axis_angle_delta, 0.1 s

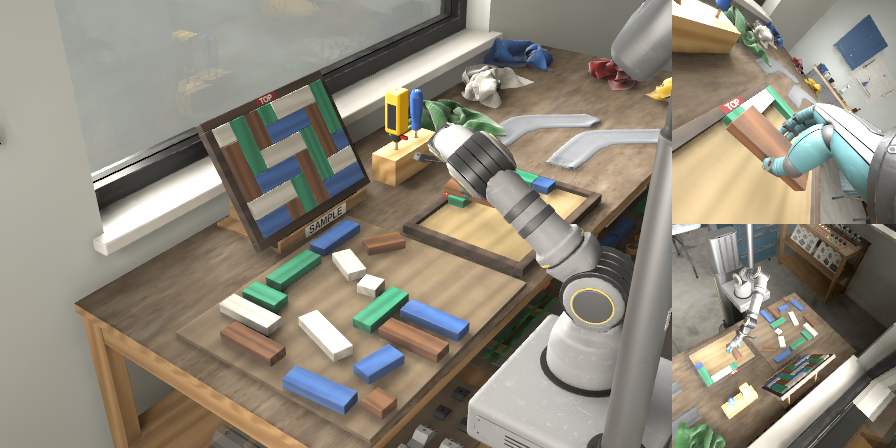R 482 -339 92, 0 -18 -98, 3 -98 18, 36, tips 13 15 104, 18 63 106, 3 64 105. Base. Camera -294 1040 959, 55 -65 -52, -78 -63 -3

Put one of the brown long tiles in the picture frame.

position: -1.3 -7.8 0.1; rotation: -0.97 -0.08 -0.22 2.3; gripper: 2.2; thumb: 0.1 1.4 -0.3; index: 0.0 -0.9 -0.1; middle: 0.0 -0.5 -0.1
base: 0.0 0.0 0.0
